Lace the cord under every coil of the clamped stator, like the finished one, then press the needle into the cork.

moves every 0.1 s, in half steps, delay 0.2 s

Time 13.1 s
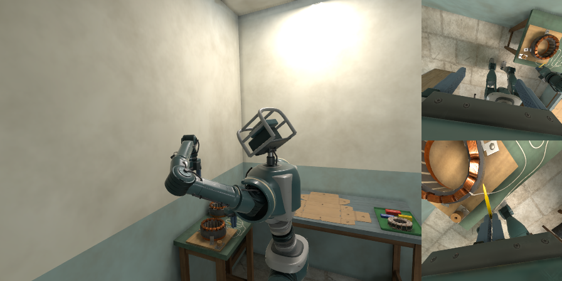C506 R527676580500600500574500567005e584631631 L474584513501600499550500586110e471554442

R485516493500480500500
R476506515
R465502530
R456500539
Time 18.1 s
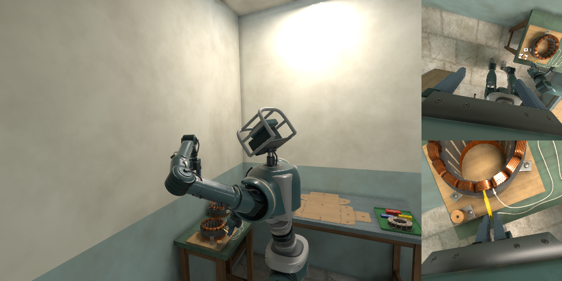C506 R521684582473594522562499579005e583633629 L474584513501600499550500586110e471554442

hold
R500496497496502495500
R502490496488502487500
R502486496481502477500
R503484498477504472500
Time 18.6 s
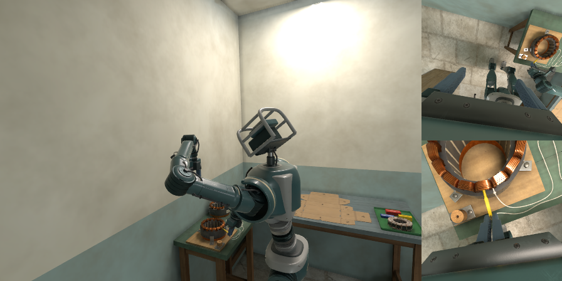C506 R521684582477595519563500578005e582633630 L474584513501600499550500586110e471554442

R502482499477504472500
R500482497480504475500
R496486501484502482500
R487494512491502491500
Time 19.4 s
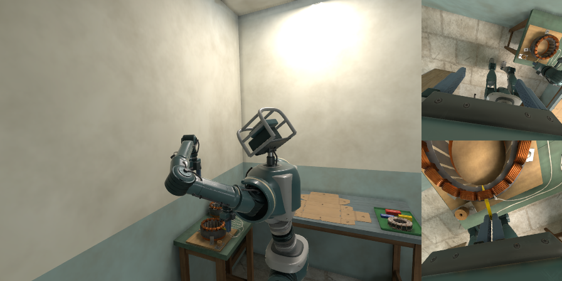C506 R517679585500600500565500576005e576629631 L474584513501600499550500586110e471554442

R487502512500500500510
R495502506500500500509
R498500501
hold
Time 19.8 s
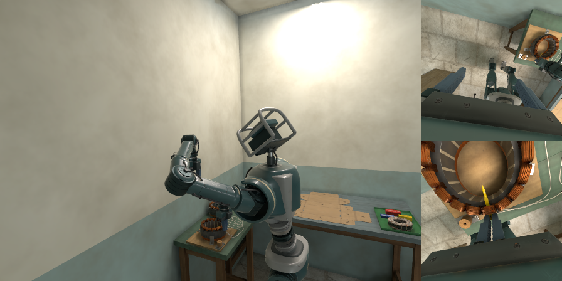C506 R514680587500600500565500576014e575628632 L474584513501600499550500586110e471554442

R501488502501500502504
R503462500
R489454513
R461470535
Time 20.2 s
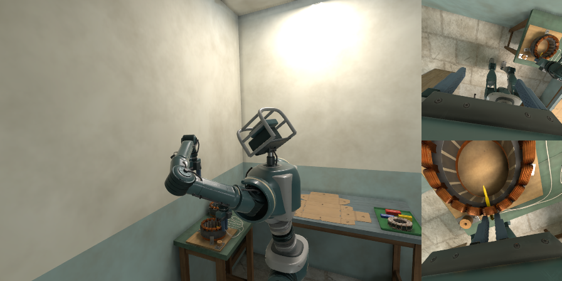C506 R514678587500600500565500576018e575627632 L474584513501600499550500586110e471554442

R448490545
R454500538
R472502523
hold
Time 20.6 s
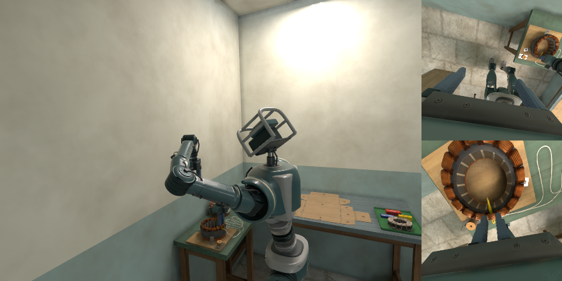C506 R506673595500600500565500576018e571624633 L474584513501600499550500586110e471554442

hold
hold
hold
R500520500
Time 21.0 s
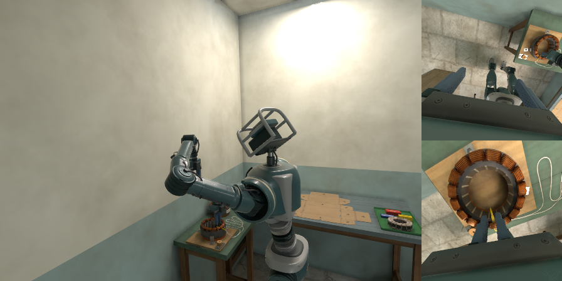C506 R504673596500600500565500576018e570623633 L474584513501600499550500586110e471554442

R500538500
R502538499
R500524500
R500512500
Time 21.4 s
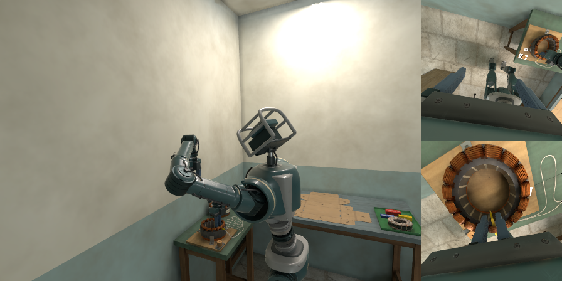C506 R504678596500600500565500576018e571625632 L474584513501600499550500586110e471554442

hold
hold
R500500500500500500482
hold
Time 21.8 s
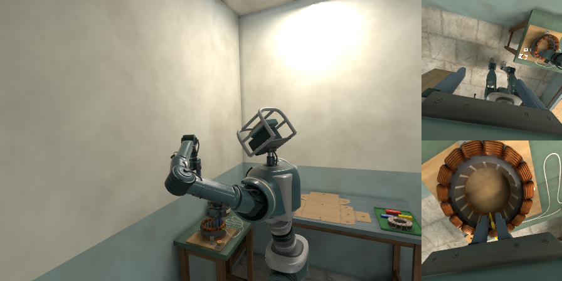C506 R504680596500600500565500576017e571626632 L474584513501600499550500586110e471554442

hold
hold
R498498501
R487496512
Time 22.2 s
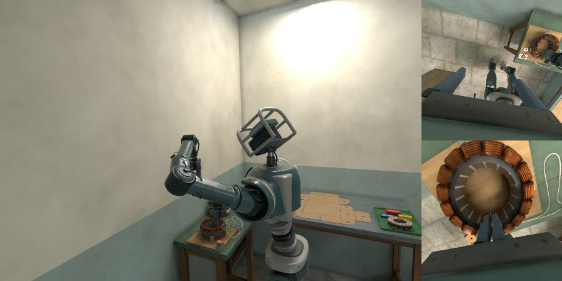C506 R504680596500600500565500576005e571626632 L474584513501600499550500586110e471554442

R470492524
R458494535
R455496537500504500500
R463498534500516500500
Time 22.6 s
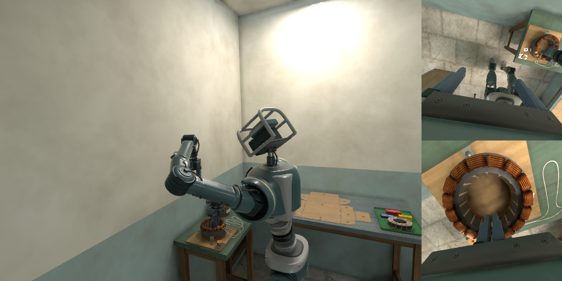C506 R499679600500600500564500576005e568624631 L474584513501600499550500586110e471554442

R473498527500528500500
R488500518500534500500
R499500506501536502500
R511500492501536502500
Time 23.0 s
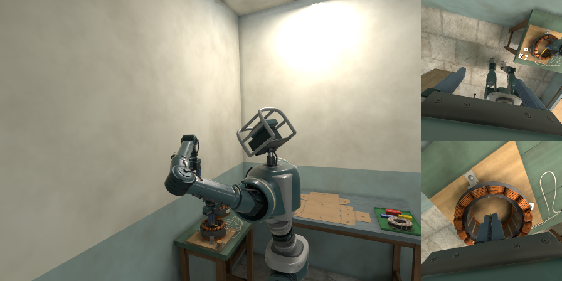C506 R493679606501600500576500565005e565624630 L474584513501600499550500586110e471554442

R516500478500534500500
R521502468500522500500e510518493
R523502456e509518491
R523502454
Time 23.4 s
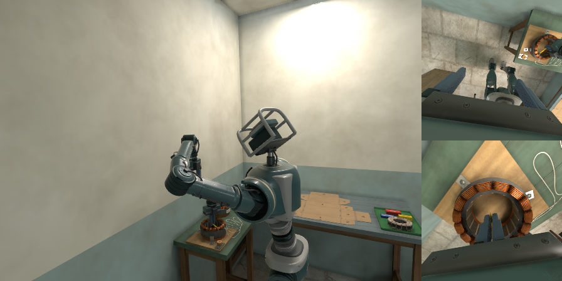C506 R496679602500600500589500546005e567626630 L474584513501600499550500586110e471554442

R521500458
R515502469
R509504481499500498510
R504504492499500498509
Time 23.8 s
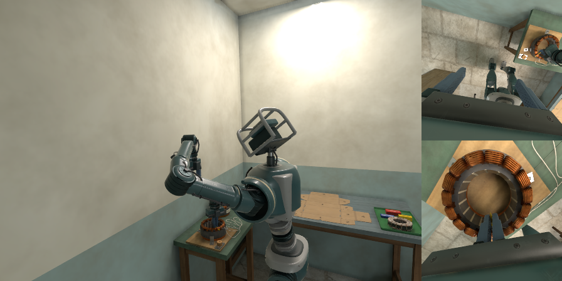C506 R500679594500600500589500545005e568628629 L474584513501600499550500586110e471554442

hold
hold
R500496500500500500503
R500476503
R502458499
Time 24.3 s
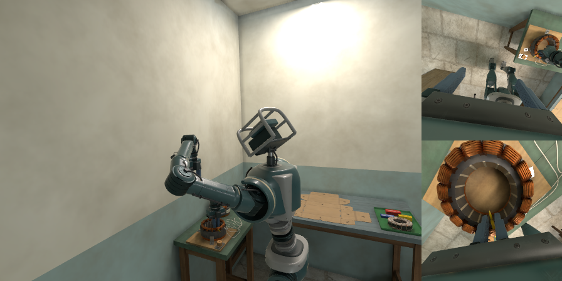C506 R501679593501600500589500545016e567629628 L474584513501600499550500586110e471554442

R515462472
R528482443
R530498439
R521504458
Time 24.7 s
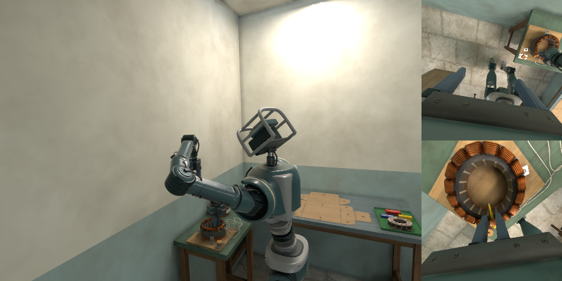C506 R504673588500600500589500545017e566628628 L474584513501600499550500586110e471554442

R510502480
hold
hold
hold
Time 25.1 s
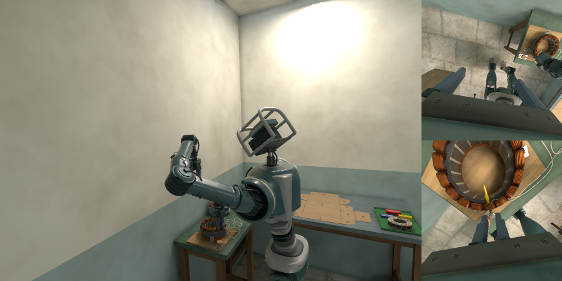C506 R507673582500600500589500545017e566629627 L474584513501600499550500586110e471554442

R499520498500502500500
R499538498
R500538497500504500500
R499524498
hold
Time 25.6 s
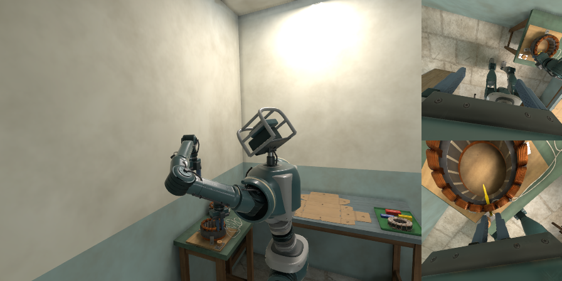C506 R507678582501600500590499544017e567631626 L474584513501600499550500586110e471554442

R500504500500502500500
hold
R500500500500500500483
Re503506498
